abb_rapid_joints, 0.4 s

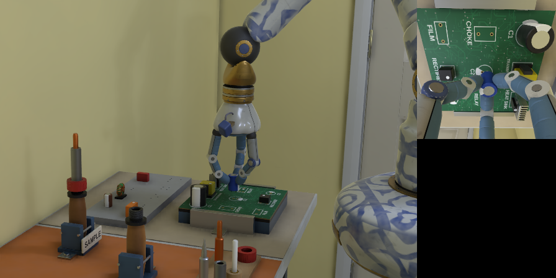R joints -101 -41 -124 122 -51 45 56, 381 -213 75, 1 0 -100, 70 -71 1, 14, tips 0 -13 145, 15 9 146, -13 8 146. Torso joints 542. Base. Camera 419 1029 455, 1 -97 -24, -100 -2 2
MoveAbsJ [-100.7,-41.5,-123.8,121.8,-51.5,44.6,55.8], vmax, fine, tool0;
g_MoveTo 14.0;
Set_thumb [0.0,-12.8,144.9];
Set_index [14.5,8.7,145.8];
Set_middle [-12.8,8.2,146.3];
Set_torso [542.1];
Set_base [0.0,0.0,0.0];

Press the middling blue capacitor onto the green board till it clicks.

MoveAbsJ [-101.3,-41.9,-125.1,122.3,-52.6,43.5,57.5], vmax, fine, tool0;
g_MoveTo 22.2;
Set_thumb [0.0,11.1,129.9];
Set_index [-19.5,-10.2,117.8];
Set_middle [20.1,-11.8,117.3];
Set_base [0.1,0.0,0.0];
